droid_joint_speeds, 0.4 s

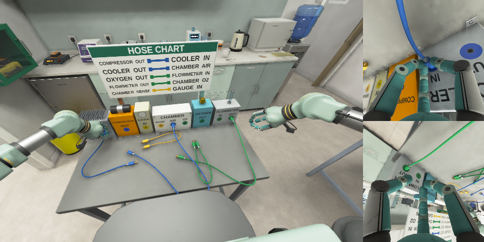R joints 68 84 -75 106 107 -55 -74, 495 -434 1028, 52 29 -80, -34 93 12, 18, tips 0 -34 146, 8 4 147, -7 4 147. L joints 63 51 -72 82 86 -65 -44, 630 335 920, 46 -16 -88, 10 99 -13, 6, tips 0 23 144, 5 -3 147, -4 -1 147. Torso joints 445. Base. Camera 102 -13 1484, 70 -11 -70, -15 -99 0

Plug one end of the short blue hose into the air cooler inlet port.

[0.00, -0.02, 0.00, -0.02, 0.00, -0.01, 0.00, 0.88, 0.000, 0.000, 0.000, 0.000, 0.000, 0.000, 0.000, 0.000, 0.000, 0.00, -0.02, 0.00, -0.04, 0.01, 0.00, -0.03, 0.78, 0.000, 0.005, 0.006, 0.005, -0.001, 0.009, -0.005, -0.003, 0.009, 0.000, -0.001, 0.000, 0.001]
